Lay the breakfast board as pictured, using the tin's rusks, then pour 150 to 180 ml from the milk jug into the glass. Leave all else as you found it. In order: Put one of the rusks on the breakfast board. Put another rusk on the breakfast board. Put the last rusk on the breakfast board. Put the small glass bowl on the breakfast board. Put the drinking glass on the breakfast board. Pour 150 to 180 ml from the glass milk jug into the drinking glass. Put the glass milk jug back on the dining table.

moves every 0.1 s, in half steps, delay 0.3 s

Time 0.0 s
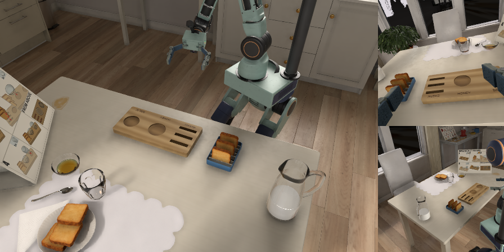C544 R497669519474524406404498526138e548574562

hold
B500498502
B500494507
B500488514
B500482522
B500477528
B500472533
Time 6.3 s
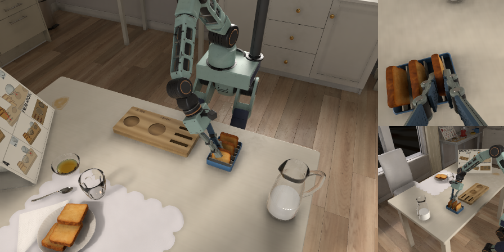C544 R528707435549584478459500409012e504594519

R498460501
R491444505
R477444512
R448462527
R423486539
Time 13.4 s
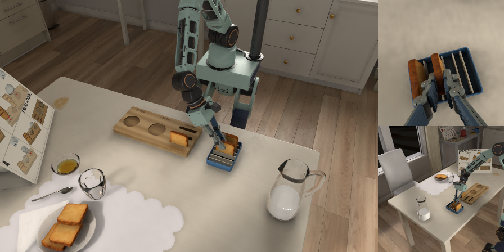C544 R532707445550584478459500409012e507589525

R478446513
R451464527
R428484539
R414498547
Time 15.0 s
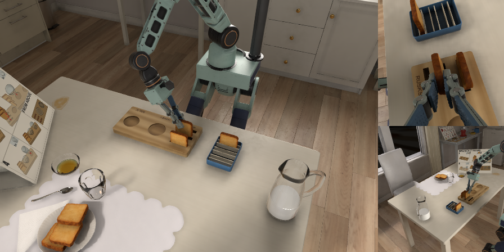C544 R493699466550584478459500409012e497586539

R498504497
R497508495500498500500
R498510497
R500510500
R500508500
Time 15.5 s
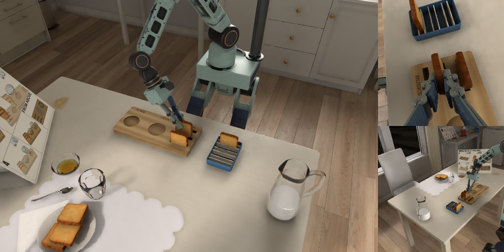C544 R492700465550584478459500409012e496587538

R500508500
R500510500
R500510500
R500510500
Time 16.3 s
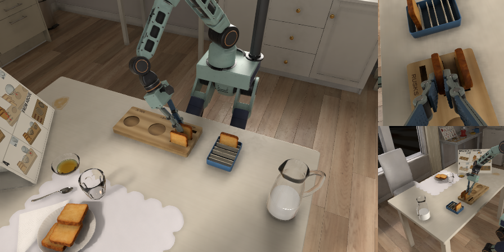C544 R492704465550584478460500408012e494589537

hold
hold
hold
hold
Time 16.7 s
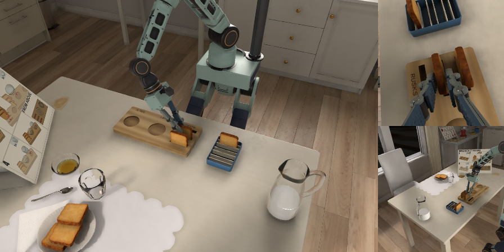C544 R492706465550584478460500408024e494589536

R500478500
R502456499
R517442497
R536444490e533474520
R569466482
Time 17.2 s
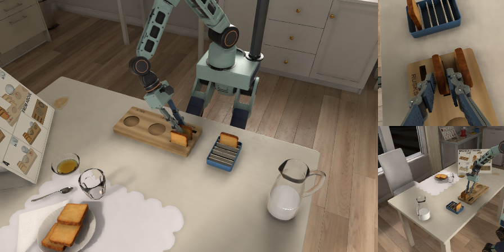C544 R492702465550584478460500408024e494589537

R593490476
R607504473
R606504471
R605502472
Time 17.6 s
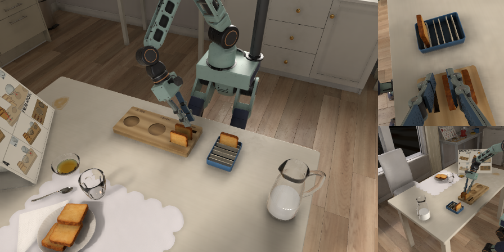C544 R506693462550584478460500408024e504582540

R603502473
R584502480
R557502486500502500500
R528500492
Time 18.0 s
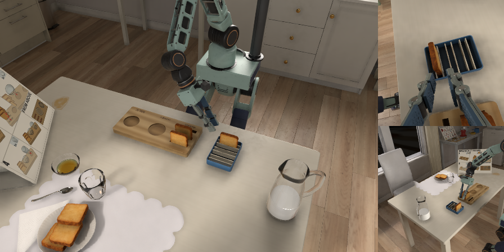C544 R526694457550584478460500408024e510580538

hold
hold
hold
R500516500
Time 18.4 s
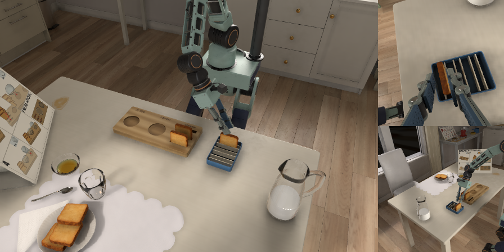C544 R536694454549584478459500409024e514580536

R500532500
R500540500
R498540501
R498538501
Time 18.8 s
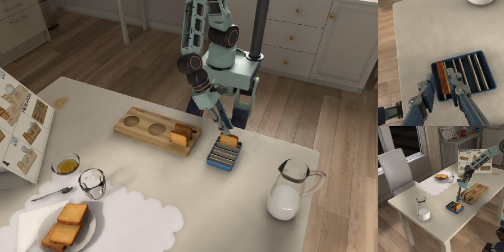C544 R536698454550584478459500409024e513581535

R500534500
R500520500
hold
hold
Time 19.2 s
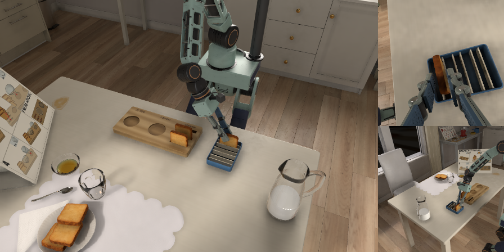C544 R536706454550584478459500409024e509584531

R500498500500500500486
hold
hold
hold
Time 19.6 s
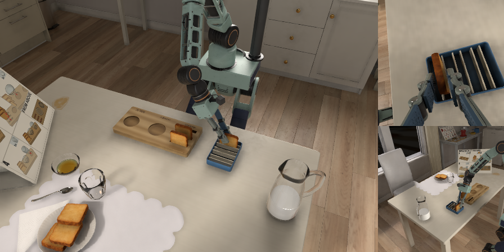C544 R536707454550584478459501409021e509584530

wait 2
R500482500
R498462501
R491446505
R479444512
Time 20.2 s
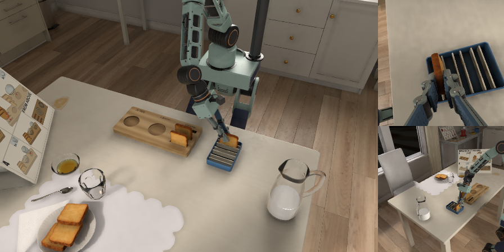C544 R536706454550584478459501409012e510584531

R453462526
R428486539e481494530
R415500544
R412500548
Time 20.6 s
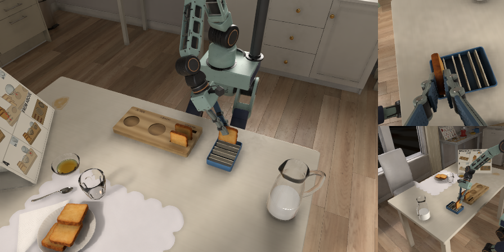C544 R534696455549584478459500409012e513580536

R414500547
R412502548
R416504546
R427508542
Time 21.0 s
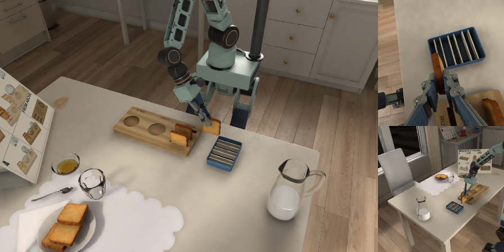C544 R515694466550584478459500409012e508579543

R454520525
R482530509
R498522501
R500508500
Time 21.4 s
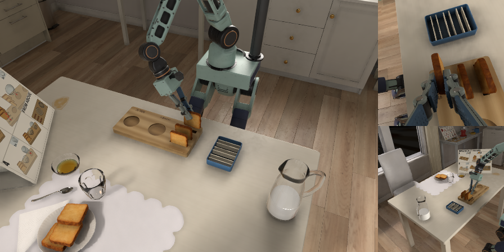C544 R499695474550584478459500409012e503581545

hold
hold
R499502498
R499506498
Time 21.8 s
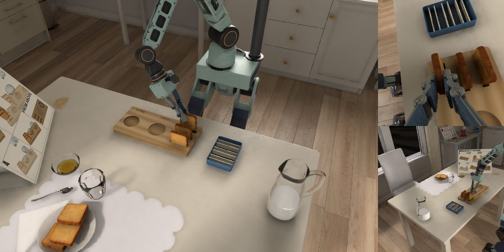C544 R497699475550584478459500409012e501582544

R498510497
R499510498
R500508500
R500508500
R500510500
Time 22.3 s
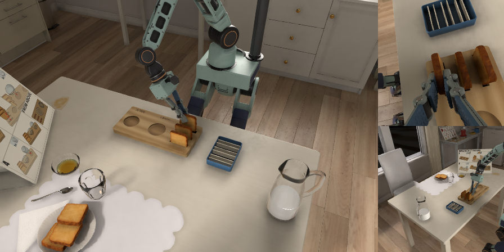C544 R496701475550584478459501409012e499583543

R500510500
R500510500
R500508500
R500508500
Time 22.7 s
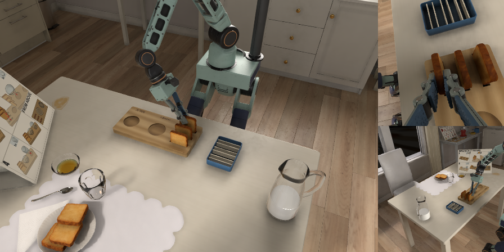C544 R496702475550584478459500409012e499584543

R500510500
R500508500500498500512
hold
hold
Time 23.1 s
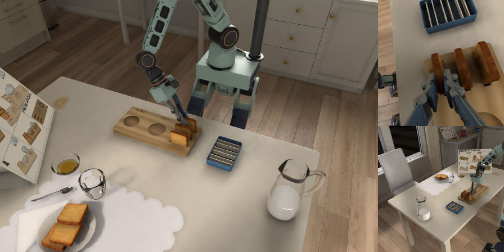C544 R496705475550584478459501409012e497585542

hold
hold
hold
R500478500
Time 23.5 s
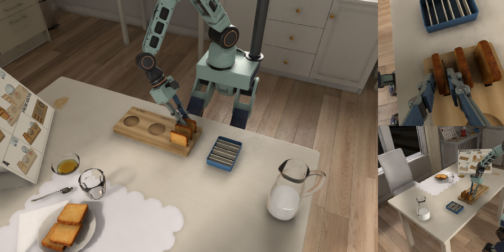C544 R496705475550584479460501408024e497585541

R499456498498502501500
R492438498498506501503
R481436493500510500509
R461456482499520498500
R440482471496532498507
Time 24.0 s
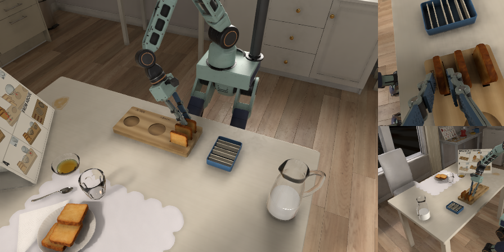C544 R496699474549584477459500409024e502582545

R429502468497538499500
R429506468497538499508
R431508467497538499500
R430508470497538499508
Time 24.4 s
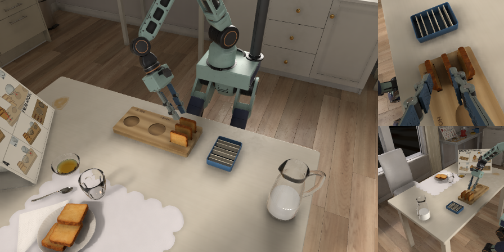C544 R488691471546584470446499416039e502581546

R430508470496538500500e479512501
R433508470496536500509e481510500
R430508470497538502500e484510496
R429506468497538502508
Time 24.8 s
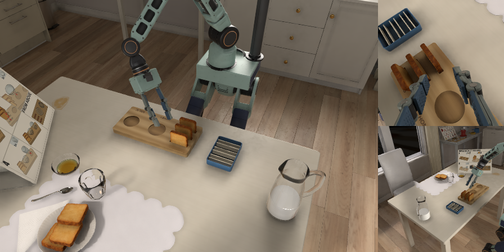C544 R473693464536583457425499434053e498583545

R429506468496538500500
R432508469497538499508
R432508469498538501500
R430506470497538502509
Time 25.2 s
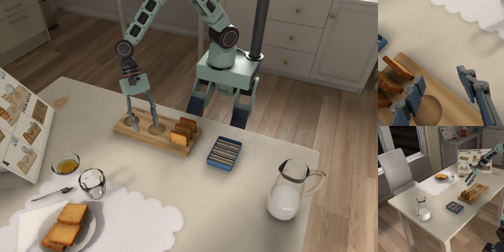C544 R456695456521581446408497461068e493587543

R430506470496538500500
R430508470496538500508
R434508468497536502500
R433506470497536502508
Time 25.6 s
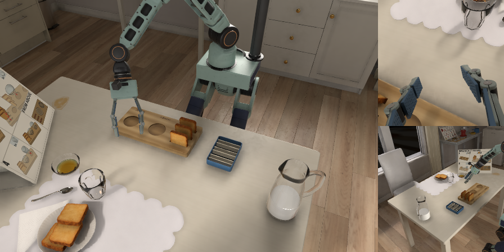C544 R441696449505580441401497488083e491590539

R433506470498538501500
R430506470498538501509
R434506468497538502500
R429508468496538500508
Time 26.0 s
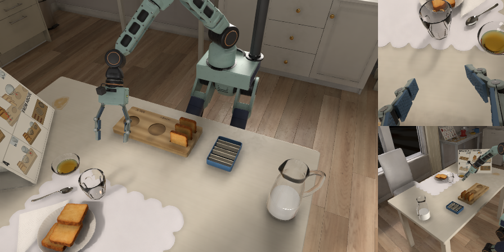C544 R426698442489579440401498516097e489595532

R430508470496538500500
R430508470498538501508
R435506469497538502500
R435506469497536502506
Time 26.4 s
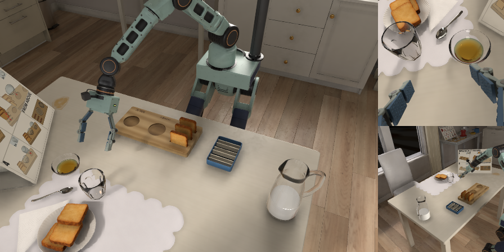C544 R413700436475578443408499539110e490600524

R442506474498530501500
R457504479498524501500
R478502487499514503500
R492500495499506503500
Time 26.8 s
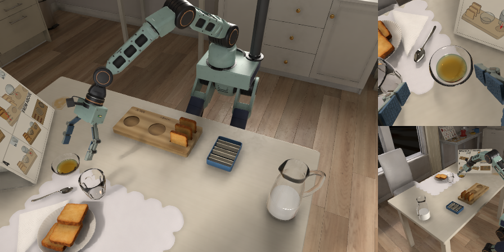C544 R397701429459577452424500565122e492615508

hold
hold
hold
hold
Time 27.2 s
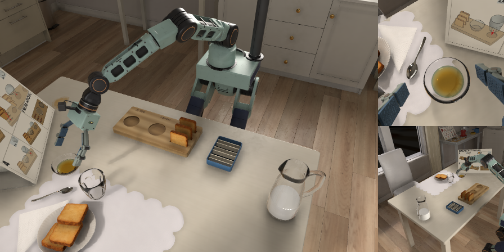C544 R392702427454577455430500572122e493618504

R493518497
R487536494
R481552493
R480550491
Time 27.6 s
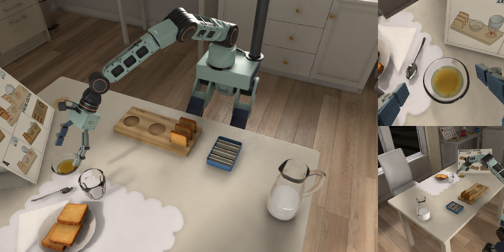C544 R392703427454577455430500572122e493619504

R484546489
R489538490
R495520496
R497506499
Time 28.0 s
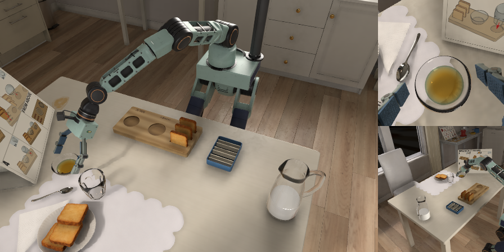C544 R388714425454577456430500572122e488629502

hold
R500500500500500500472
hold
hold
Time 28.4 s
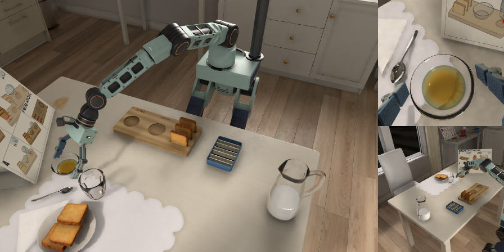C544 R387716424454577455430500572122e487631502

hold
hold
hold
hold
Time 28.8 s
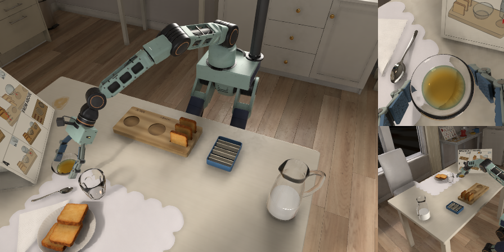C544 R388716424454577455430500572099e487631502

hold
R500480500
R503458501
R510438505500498500500
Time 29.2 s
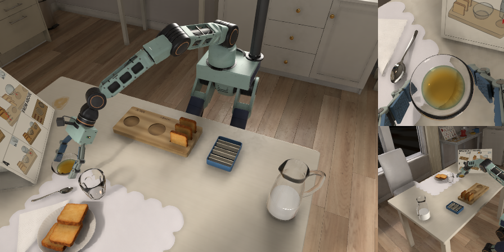C544 R388716424454577455430500572099e487631502

R524438516500496500500
R549454531500494500500
R575478546500490500500
R591494555502488499500
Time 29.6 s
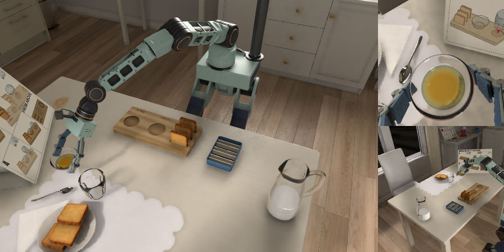C544 R390706426454577454429500571099e490623504

R593498558501488497500
R591500555501486497500
R591502555501486497500
R592500556501488497500
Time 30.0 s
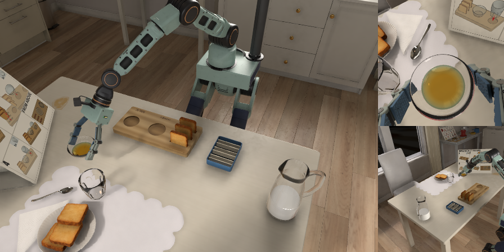C544 R408703437458576451424500565099e496601516

R593500558501488497500
R591502557502486499500
R592502556502486499500
R591498555501486497500e494478587
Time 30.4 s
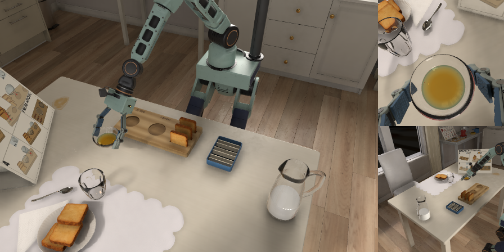C544 R426702447462576448419500559099e496591530

R591500555501486497500e501480579
R592502556501486497500e505482574
R593502554499486498500e506486569
R580510547499488498500e501496556
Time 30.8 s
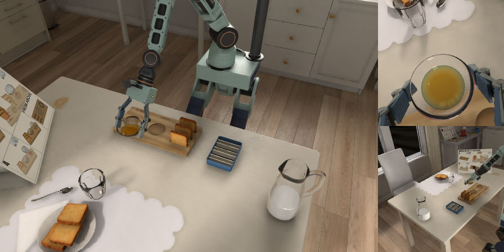C544 R446702459467576445413499550099e493584551

R566520540501490497500e486506543
R538532521e469518521
R513536506e460526503
R502524499e473520498
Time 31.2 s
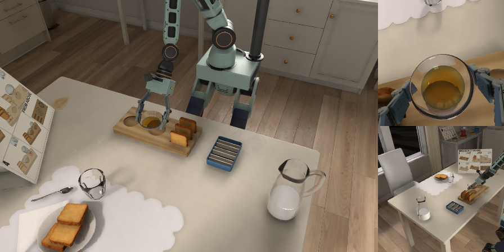C544 R466704472473577442409499541099e493582568

R498506501e490506499
Re500498500
hold
hold
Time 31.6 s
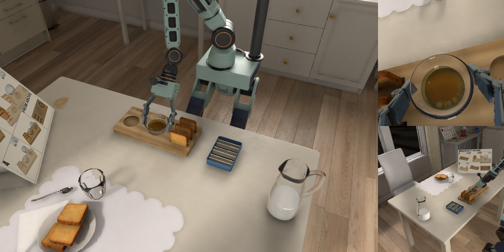C544 R468709473474577442409500540099e487586568

R500502500
R499506498
R499510498
R500512500
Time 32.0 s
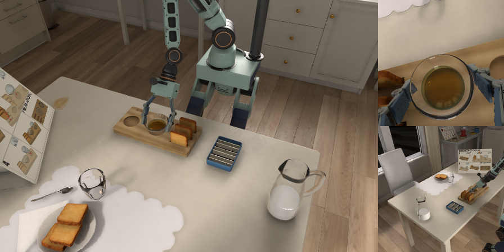C544 R467709473474577442409500541099e487586568

R500510500
R500510500500500500512
hold
R500500500
